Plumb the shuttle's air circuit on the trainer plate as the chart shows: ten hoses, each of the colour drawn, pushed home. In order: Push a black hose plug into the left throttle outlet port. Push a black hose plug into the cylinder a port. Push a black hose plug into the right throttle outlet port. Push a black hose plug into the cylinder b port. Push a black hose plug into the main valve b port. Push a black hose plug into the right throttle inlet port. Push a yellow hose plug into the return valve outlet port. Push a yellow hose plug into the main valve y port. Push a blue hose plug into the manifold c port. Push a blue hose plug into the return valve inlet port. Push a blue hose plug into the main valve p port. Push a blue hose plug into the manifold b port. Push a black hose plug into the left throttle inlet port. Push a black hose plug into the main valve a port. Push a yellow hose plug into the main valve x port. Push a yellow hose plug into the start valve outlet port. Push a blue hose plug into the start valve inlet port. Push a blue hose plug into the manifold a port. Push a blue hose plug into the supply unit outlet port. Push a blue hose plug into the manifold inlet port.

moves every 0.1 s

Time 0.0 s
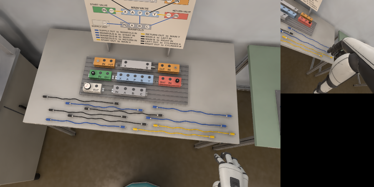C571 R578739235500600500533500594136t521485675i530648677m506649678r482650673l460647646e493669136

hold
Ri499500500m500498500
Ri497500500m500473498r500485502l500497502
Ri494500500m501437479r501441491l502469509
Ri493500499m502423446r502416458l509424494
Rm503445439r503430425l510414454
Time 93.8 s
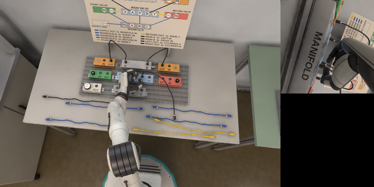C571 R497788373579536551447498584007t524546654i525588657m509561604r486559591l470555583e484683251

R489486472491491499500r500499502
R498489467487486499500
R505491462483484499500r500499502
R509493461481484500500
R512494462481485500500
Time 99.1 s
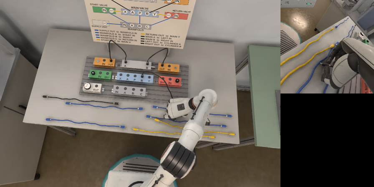C571 R549807316499600505401500488000t525551653i526580655m509562602r486557591l470556582e530689251

Rt503520490i504482489m500500495r500500496l501501496
Rt503521490i504480489m500500496r500500496l501501497
Rm500500496r500500496l501501497
Rm500500496r500501496l500501497
Rm500500496r500501496l500501497
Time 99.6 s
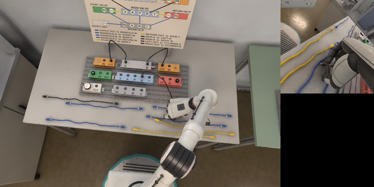C571 R549807316499600505401500488000t525552653i526580656m509562595r486558585l470558577e530689251

R500498499i504480488m500500496r500501496l500501497
R500491499m500500496r499501496l500501497
R500483500501500500500
R499477506503499501500m500501497r499502498l500501498
R499474515505498502500
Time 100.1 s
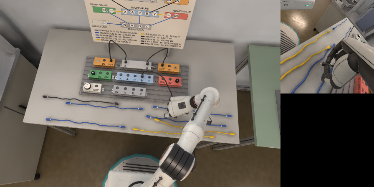C571 R549799318499600508401500487000t524552653i527580656m509563590r486560580l469559573e529687249

R498476530509497504500
R498479542514495506500
R498482549517494507500
R498482553519494507500
R497483555520494507500
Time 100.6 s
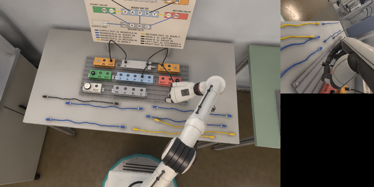C571 R548788344486593535403494476000t524552653i527580656m509563589r485560580l469560572e531693254

R497485554521494506500
R497487556523495506500
R496489556524496506500
R496493555525497506500
R496497555526499506500
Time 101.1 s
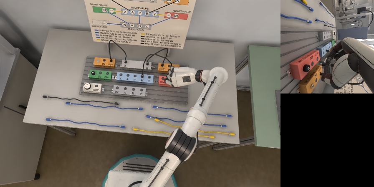C571 R546781377472569567406496466000t524552653i527580656m509563589r485560580l469560572e537706265

R496503550525502505500
R496508542522504504500
R496511531516505503500
R496512521511506502500
R497508511507505501500
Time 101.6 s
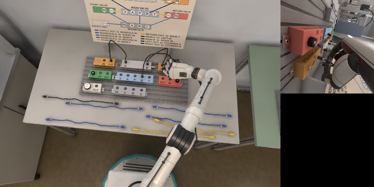C571 R544784396474544586404500471000t524552653i527580656m509563589r485560580l469560572e539717271

hold
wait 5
R499499499
hold
R499499499
hold
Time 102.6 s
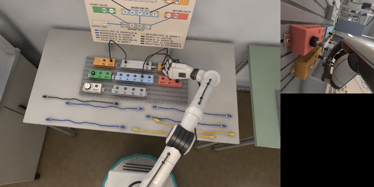C571 R544785396475543587404500472000t524552653i527580656m509563589r485560580l469560572e538716271

hold
R499502502498500502500
R499506504496500504500
R499508503497500504500
R499506501499500502500
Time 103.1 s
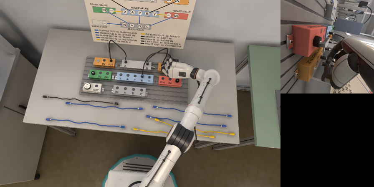C571 R544788398473546585404495472000t524552653i527580656m509563589r485560580l469560572e539721273

R499505500
R499505500
R500505499
R500503499
R501503499
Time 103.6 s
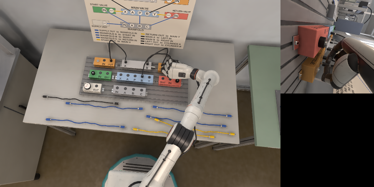C571 R544790398473545585404495472000t524552653i527580656m509563589r485560580l469560572e540723273

R502504500
R503506500
R503507500
R504510500
R504511500
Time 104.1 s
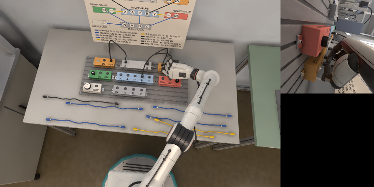C571 R544791398473545585404495472000t524553653i527581656m509563589r485560580l469560572e541725274

R503512500
R502512500
R502510500
hold
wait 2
R501506500
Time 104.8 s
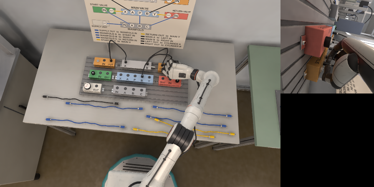C571 R545793398473546585404494473000t523554652i527582656m509563589r485560580l469560572e541726274

R500502499
R500499499
R499497500
hold
R500497499501500500500
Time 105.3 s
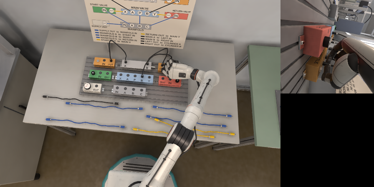C571 R545792398473546585404494473000t525553653i527581656m509563589r485560580l469560572e541725274

hold
hold
Rt503520490i503478488m500501500r500501499
Rt502514494i502484492m500500504r500500502l501499502
Rt501502499i500496498m500498510r500498509l501498505
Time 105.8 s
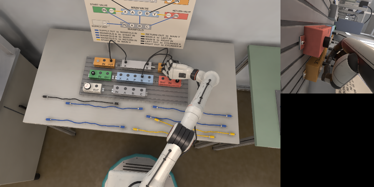C571 R545792398473545585404494473000t525553653i527581656m509563590r486560580l469559573e541724274

Rt500494501i499505500m499500511r500498507l502495509
Rt499493501i497507500m499500509r500498510l501497509
Rt499493501i498507500m500500508r500499507
R499500499t500497501i499503501m500499505r500499504l500500504
Rr500500502l500500502
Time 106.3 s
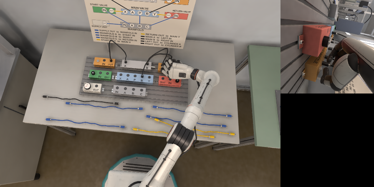C571 R545792399473545585404494473009t524545654i525589656m509562605r486557593l470555584e541724274

R499499498t500501500i500499500
R502494490
R504487482499500501500
R501482475496502502500i500499500
R494483473492505504500
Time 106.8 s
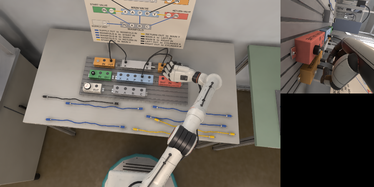C571 R545787390474548584403491476008t524546654i525588657m509562605r486557594l470555585e540716270

R483485474488508506500
R474487476485511507500
R467488476482513507500
R464488474481514508500
R461487472481515508500
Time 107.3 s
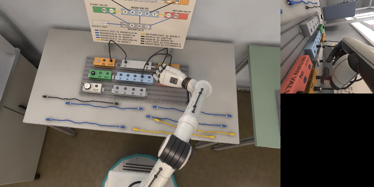C571 R530781376485569571404474506007t524546654i525588657m509562605r486557594l470555585e528693257

R459487471481515507500
R458488471482516507500
R456489471482517507500
R456490472482517507500
R457491474483517507500
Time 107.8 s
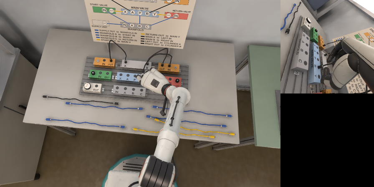C571 R507777360494588547416470545007t524546654i525588657m509562605r486557594l470555585e511676239

R459494477484518508500
R461497482485518508500
R470502491486516509500
R480507500487514509500
R491511508490511508500
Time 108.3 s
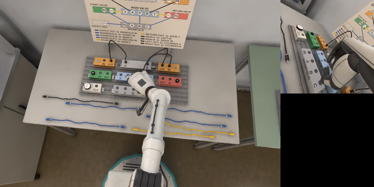C571 R490779354490597524440475576007t524546654i525588657m509562605r486557594l470555585e502672230

R497511511492508507500
R501506507496504504500
R501501502
R501498499501500500500
hold
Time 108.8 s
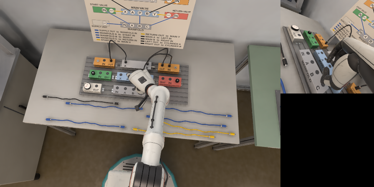C571 R490782357486597519446476581007t524546654i525588657m509562605r486557594l470555585e503674235

hold
B500494500
B500483500
B500471500
B500460500
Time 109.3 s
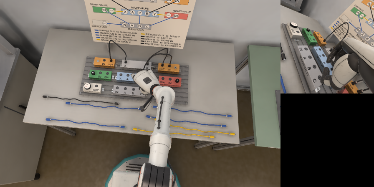C571 R499782356487597520446476581007t524546654i525588657m509562605r486557594l470555585e509674234

B499451499
B499444499
B500439500
B500435500
B499435499
